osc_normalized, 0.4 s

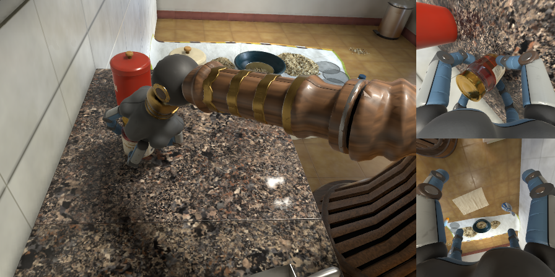R 531 -452 265, 10 0 -100, 71 -70 7, 195, tips 0 -110 179, 109 0 179, 0 109 179, -109 0 179. L 858 323 49, 43 -36 -83, -90 -16 -40, 72, tips 0 44 177, 46 1 177, 0 -47 177, -47 0 178. Camera 628 849 554, 9 -74 -67, -98 -18 6

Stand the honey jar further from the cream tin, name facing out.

[0.002, 0.001, -0.001, 0.000, 0.000, 0.000, -1.00, 0.000, 0.000, 0.000, 0.000, 0.000, 0.000, 0.000, 0.000, 0.000, 0.000, 0.000, 0.000, -0.004, 0.003, 0.041, 0.001, 0.005, 0.014, 0.42, 0.000, 0.000, 0.000, 0.000, 0.000, 0.000, 0.000, 0.000, 0.000, 0.000, 0.000, 0.000]
